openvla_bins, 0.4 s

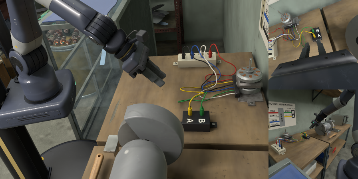R 78 -32 846, 76 59 28, -18 60 -78, 28. Camera 647, -15 -80 -57

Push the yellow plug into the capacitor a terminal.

122 120 123 128 128 128 65
